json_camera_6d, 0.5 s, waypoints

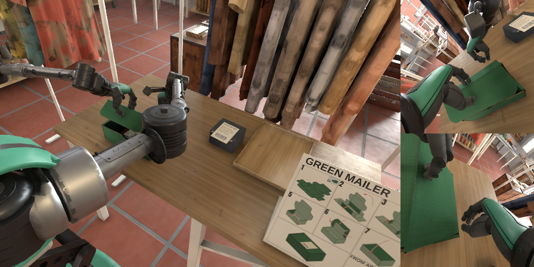R -145 -76 972, -4 79 61, -45 -56 70, 4, tips 15 37 125, 24 56 125, 6 56 125, -10 40 66, -22 39 60. L -276 -89 874, -3 68 73, -49 63 -61, 36, tips 15 -22 124, 24 -72 125, 6 -72 125, -10 -41 60, -21 -40 54. Base. Camera 714, 7 -75 -66
{"right": {"position": [-0.145, -0.076, 0.972], "rotation": [-0.893, 0.243, -0.379, -0.448, -0.560, 0.697], "gripper": 0.004, "thumb": [0.015, 0.037, 0.125], "index": [0.024, 0.056, 0.125], "middle": [0.006, 0.056, 0.125], "ring": [-0.010, 0.040, 0.066], "little": [-0.022, 0.039, 0.060]}, "left": {"position": [-0.276, -0.089, 0.874], "rotation": [0.872, 0.376, -0.314, -0.489, 0.629, -0.605], "gripper": 0.036, "thumb": [0.015, -0.022, 0.124], "index": [0.024, -0.072, 0.125], "middle": [0.006, -0.072, 0.125], "ring": [-0.010, -0.041, 0.060], "little": [-0.021, -0.040, 0.054]}, "base": [0.000, 0.000, 0.000]}

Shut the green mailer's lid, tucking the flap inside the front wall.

{"right": {"position": [-0.157, -0.060, 0.995], "rotation": [-0.893, 0.243, -0.378, -0.447, -0.562, 0.696], "gripper": 0.005, "thumb": [0.015, 0.037, 0.124], "index": [0.024, 0.056, 0.125], "middle": [0.006, 0.056, 0.125], "ring": [-0.010, 0.040, 0.066], "little": [-0.021, 0.039, 0.059]}, "left": {"position": [-0.275, -0.088, 0.876], "rotation": [0.872, 0.375, -0.314, -0.489, 0.665, -0.564], "gripper": 0.036, "thumb": [0.015, -0.021, 0.124], "index": [0.024, -0.072, 0.125], "middle": [0.006, -0.071, 0.125], "ring": [-0.010, -0.040, 0.063], "little": [-0.021, -0.040, 0.058]}, "base": [0.000, 0.000, 0.000]}
